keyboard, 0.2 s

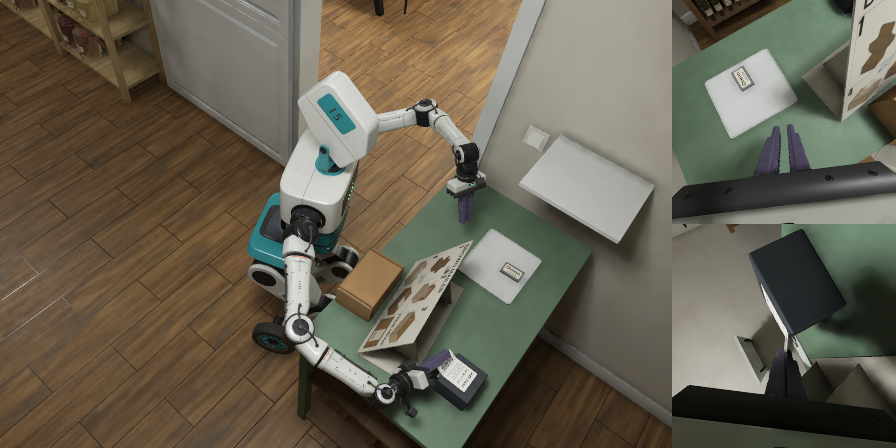R 444 1569 692, 80 16 58, -45 80 39, 1. L 555 1502 1170, 16 94 -31, -89 0 -46, 13. Base. Camera 1666, 6 80 60, 100 -7 0

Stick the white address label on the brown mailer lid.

R> d2 r16 s1 x1
